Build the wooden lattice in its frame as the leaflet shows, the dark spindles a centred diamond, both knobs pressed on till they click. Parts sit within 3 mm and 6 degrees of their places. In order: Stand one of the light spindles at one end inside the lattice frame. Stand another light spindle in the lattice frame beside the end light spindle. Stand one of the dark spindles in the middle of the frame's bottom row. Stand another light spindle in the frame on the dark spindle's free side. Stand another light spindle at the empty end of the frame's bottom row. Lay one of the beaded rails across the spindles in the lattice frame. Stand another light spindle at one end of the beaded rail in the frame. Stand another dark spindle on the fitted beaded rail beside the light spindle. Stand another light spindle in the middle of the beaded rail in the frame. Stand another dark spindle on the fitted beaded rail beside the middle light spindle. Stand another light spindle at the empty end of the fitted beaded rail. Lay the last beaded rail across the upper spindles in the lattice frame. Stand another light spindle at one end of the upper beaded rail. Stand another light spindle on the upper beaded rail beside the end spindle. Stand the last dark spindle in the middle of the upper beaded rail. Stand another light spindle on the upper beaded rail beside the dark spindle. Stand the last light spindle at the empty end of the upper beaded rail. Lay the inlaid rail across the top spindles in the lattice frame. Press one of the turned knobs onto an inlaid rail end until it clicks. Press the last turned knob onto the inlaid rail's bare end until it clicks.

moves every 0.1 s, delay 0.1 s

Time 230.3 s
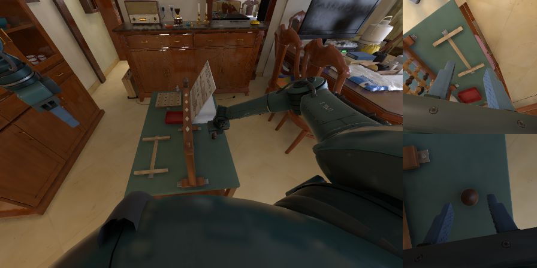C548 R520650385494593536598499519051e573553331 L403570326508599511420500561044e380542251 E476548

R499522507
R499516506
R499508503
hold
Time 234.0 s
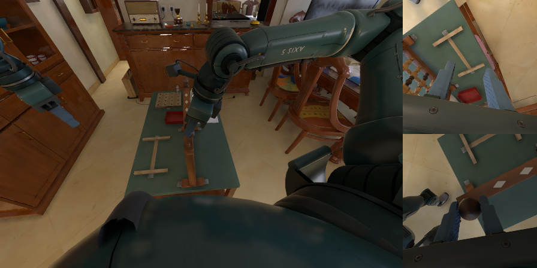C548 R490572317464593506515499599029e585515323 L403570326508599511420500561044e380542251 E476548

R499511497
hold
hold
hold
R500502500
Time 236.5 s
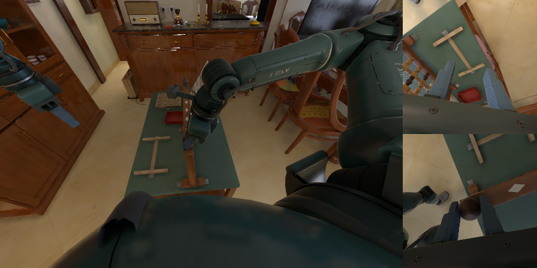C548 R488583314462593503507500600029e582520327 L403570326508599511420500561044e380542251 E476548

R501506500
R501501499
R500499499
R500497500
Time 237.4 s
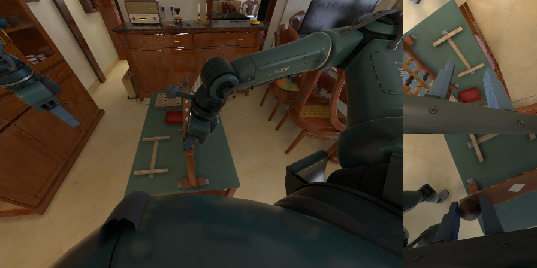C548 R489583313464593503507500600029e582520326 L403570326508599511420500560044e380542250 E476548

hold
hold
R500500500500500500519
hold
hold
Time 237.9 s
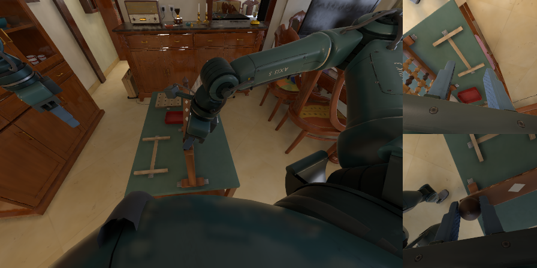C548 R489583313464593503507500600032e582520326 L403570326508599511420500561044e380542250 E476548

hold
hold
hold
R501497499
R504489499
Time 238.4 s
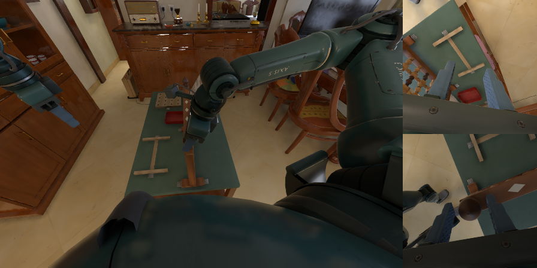C548 R489583313464593503507500600048e582520326 L403570326508599511420500561044e380542250 E476548

R506478498
R505468494500500501500
R500463488
R487466481e484476499
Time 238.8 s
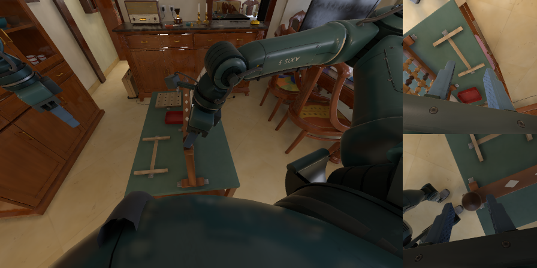C548 R490574312463593503507500600048e585517324 L403570326508599511420500561044e380542250 E476548

R476471475e470471502
R472474473
R475477475
R482483482
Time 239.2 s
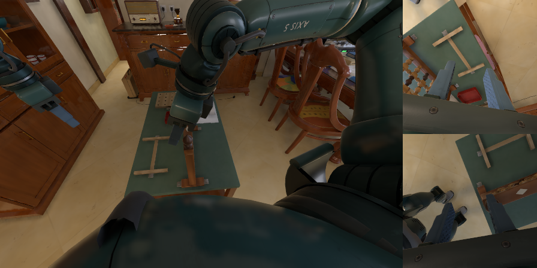C548 R483561302464593503507500600048e575506324 L403570326508599511420500560044e380542251 E476548

R489490489
R496496496
R499499499
hold
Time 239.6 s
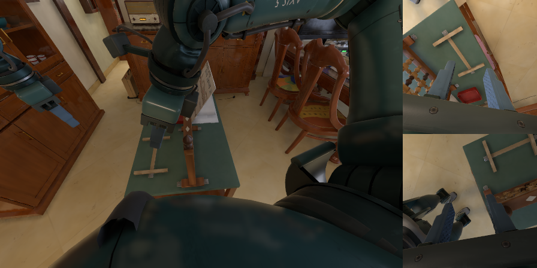C548 R477556297464593503507500600048e567501324 L403570326508599511420500560044e380542251 E476548

R500500500
hold
hold
hold
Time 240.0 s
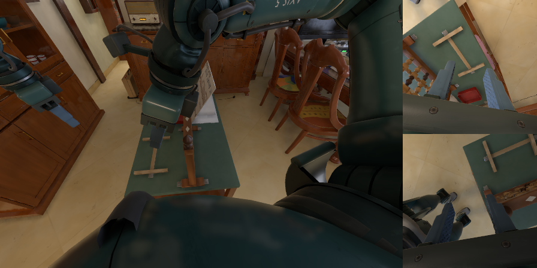C548 R477555297463593502507500600048e567502324 L403570326508599511420500561044e380542251 E476548

hold
hold
hold
hold
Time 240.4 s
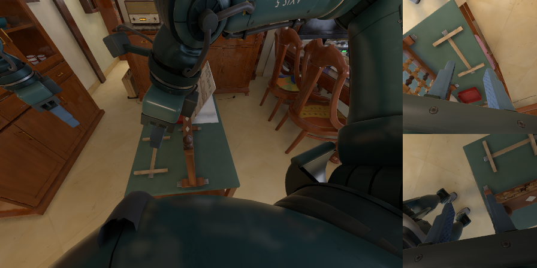C548 R477556297463593502507500600048e567502324 L403570326508599511420500561044e380542251 E476548

done
